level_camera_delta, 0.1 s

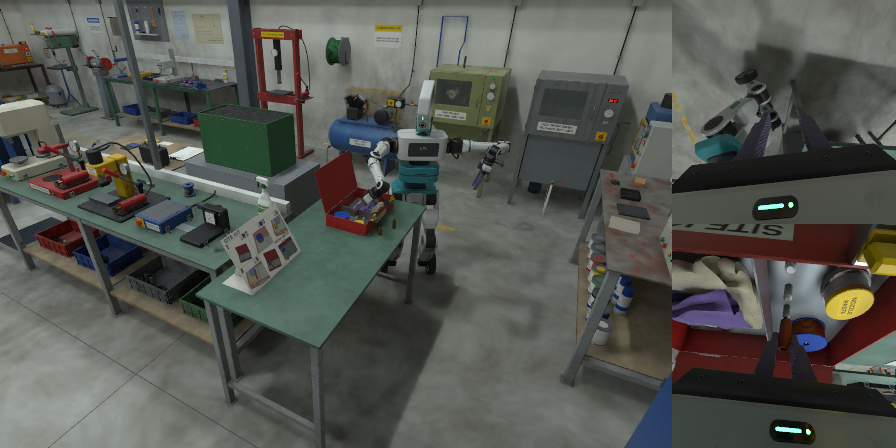R 122 1131 2148, -56 75 36, -54 -1 -84, 21. L 901 1069 2343, -29 95 6, -20 0 -98, 50. Base. Camera 1219, 0 50 87, 100 0 0

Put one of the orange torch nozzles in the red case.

R500501500500500500479 L500500500 B500500500
